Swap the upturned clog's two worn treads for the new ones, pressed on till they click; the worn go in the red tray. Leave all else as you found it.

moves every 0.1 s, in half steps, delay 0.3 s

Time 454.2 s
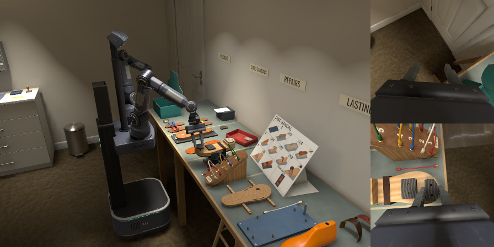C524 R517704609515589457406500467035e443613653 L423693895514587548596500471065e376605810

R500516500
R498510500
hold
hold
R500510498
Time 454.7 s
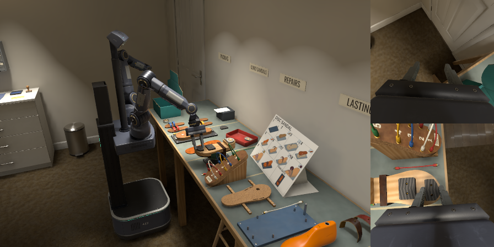C524 R517707609515589457406500466036e444614652 L423693895514587548596500471065e376605810

R500516496
R500522496
R500528494
R500532494
R502534492
hold
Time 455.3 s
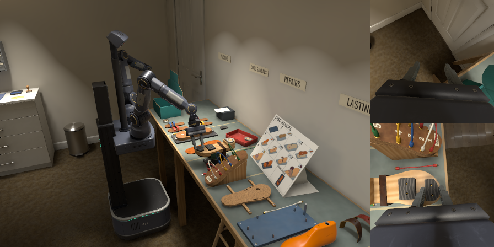C524 R517707609516589457406500466036e444614652 L422693896515587548596500471065e376605810

R502532492
R500524494
R500514496
R500506498
R500498500
hold
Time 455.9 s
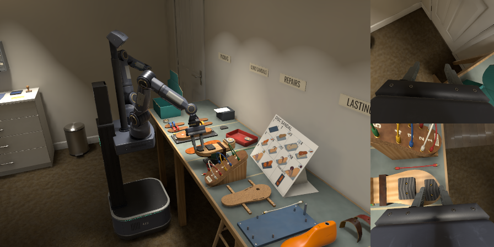C524 R516708609516589457406500466036e444614652 L422693896515587548596500471065e376606810

hold
hold
hold
R498500500500500500511
R498502500
hold
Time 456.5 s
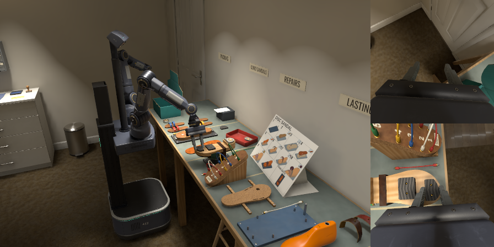C524 R516708609516589457406500466036e444613653 L423693895515587548596500471065e376606810

hold
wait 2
R500498500
R504482500
R512464504500500500517
R540458512
